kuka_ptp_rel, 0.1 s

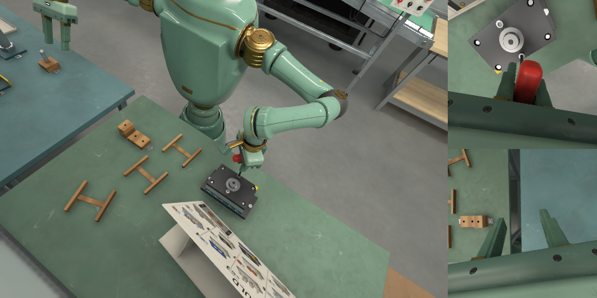R joints 102 64 -65 123 -132 116 9, 465 -272 311, 46 8 -88, 18 -98 0, 51. L joints 82 81 -65 115 -131 123 -56, 398 413 182, 0 0 -100, -72 -69 0, 20. Torso joints 323. Base. Camera 772 482 798, -52 -20 -83, -54 83 14

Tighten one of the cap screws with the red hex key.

R: PTP_REL {A1 0.04, A2 -0.04, A3 0.00, A4 0.04, A5 -0.02, A6 0.06, A7 0.04}
L: PTP_REL {A1 0.46, A2 0.24, A3 -0.55, A4 0.06, A5 0.63, A6 -0.41, A7 -10.87}
L: GRIP(0.5)
